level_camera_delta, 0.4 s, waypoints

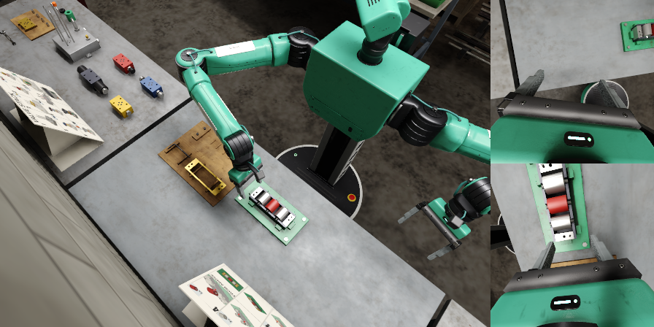R 44 996 486, 21 96 -21, -69 0 -73, 72. L 517 888 278, -45 86 -25, -48 1 88, 110. Base. Camera 1084, 2 86 50, 100 -2 0

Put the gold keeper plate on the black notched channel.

R355512573503501503500 L500500500
